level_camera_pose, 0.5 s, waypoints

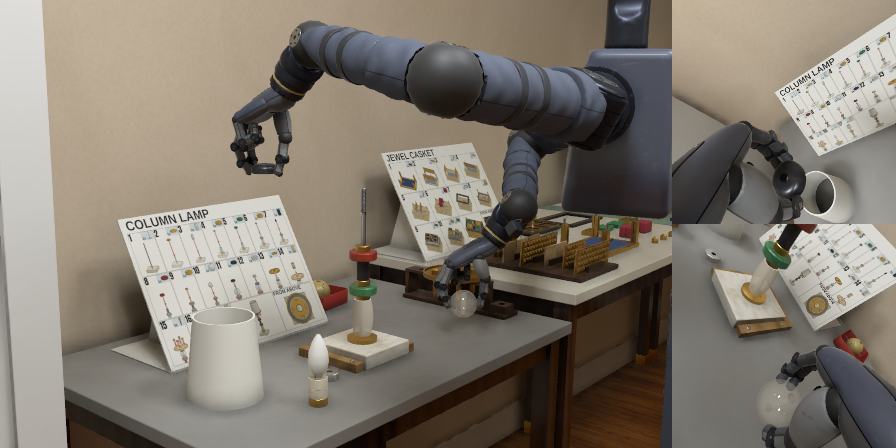R 261 482 1703, 0 100 0, -100 0 10, 48, tips 15 15 124, 24 77 125, 6 77 125, -10 41 57, -21 41 52. L -116 173 1412, 0 100 0, 85 0 -52, 36, tips 15 -21 124, 23 -72 125, 6 -72 125, -10 -43 56, -22 -42 51. Base. Camera 560, 0 19 98, 100 0 0
R565620676500600500400500510048t500500500i500500500m500500500r500500500l500500500 L471543603500600500585500448036t500500500i500500500m500500500r500500500l500500500 B500500500

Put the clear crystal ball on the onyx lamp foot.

R560589673500600500400500508033t501522496i499488498m500489497r500502499 L471543603500600500585500448022t502482496i499508498m500509497r500501500
